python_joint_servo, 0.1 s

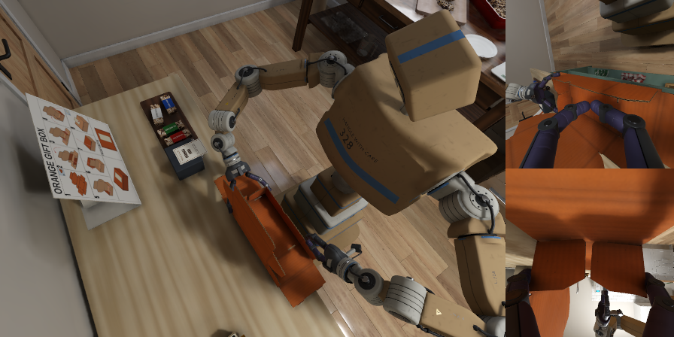R joints 69 38 -74 81 -52 28 -48, 442 -93 910, -2 85 -53, -100 -3 0, 126, tips 0 -85 139, 0 80 142. L joints 86 57 -84 118 -49 16 68, 366 137 970, 5 -73 -69, 0 69 -73, 0, tips 0 9 145, 0 -7 145. Torso joints 478. Base. Camera 649 171 1781, -28 -38 -88, -86 51 6
right.servo_j([1.199, 0.671, -1.287, 1.419, -0.910, 0.487, -0.843])
right.gripper.move(0.126)
right.move_thumb(0.000, -0.085, 0.139)
right.move_index(0.000, 0.080, 0.142)
left.servo_j([1.498, 0.998, -1.465, 2.067, -0.856, 0.279, 1.189])
left.gripper.move(0.000)
left.move_thumb(0.000, 0.009, 0.145)
left.move_index(0.000, -0.007, 0.145)
torso.move(0.478)
base.move(0.000, 0.000, 0.000)

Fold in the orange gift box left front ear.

right.servo_j([1.200, 0.668, -1.289, 1.413, -0.912, 0.489, -0.844])
right.move_thumb(0.000, -0.076, 0.144)
right.move_index(0.000, 0.067, 0.147)
left.servo_j([1.301, 1.204, -1.482, 2.079, -0.657, 0.418, 0.993])
left.gripper.move(0.003)
left.move_thumb(0.000, 0.010, 0.146)
left.move_index(0.000, -0.010, 0.146)
